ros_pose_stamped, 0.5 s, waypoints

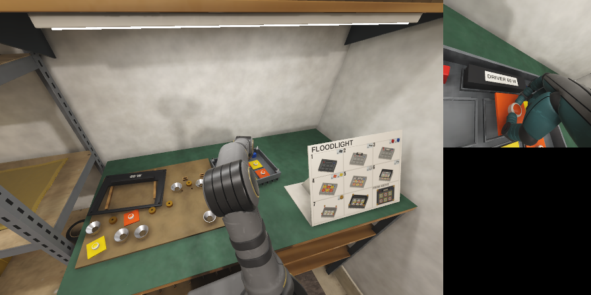R 548 -150 62, 0 0 -100, 78 -63 0, 8, tips 14 24 91, 15 52 92, 5 38 53. Base. Camera 22 132 619, 75 -24 -62, -31 -95 0
pose: {position: {x: 0.5477, y: -0.1496, z: 0.0619}, orientation: {x: -0.902, y: -0.431, z: 0.000, w: 0.000}}
gripper: {position: 0.0082}
thumb: {thumb_x: 0.0145, thumb_y: 0.0238, thumb_z: 0.0908}
index: {index_x: 0.0148, index_y: 0.0516, index_z: 0.0919}
middle: {middle_x: 0.0054, middle_y: 0.0376, middle_z: 0.0530}
base: {forward: 0.0000, left: 0.0000, turn_left: 0.000}

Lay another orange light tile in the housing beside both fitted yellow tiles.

pose: {position: {x: 0.5480, y: -0.1509, z: 0.0539}, orientation: {x: -0.901, y: -0.433, z: -0.001, w: -0.005}}
gripper: {position: 0.0000}
thumb: {thumb_x: 0.0145, thumb_y: 0.0294, thumb_z: 0.0884}
index: {index_x: 0.0161, index_y: 0.0446, index_z: 0.0892}
middle: {middle_x: 0.0054, middle_y: 0.0377, middle_z: 0.0529}
base: {forward: 0.0001, left: 0.0000, turn_left: 0.000}
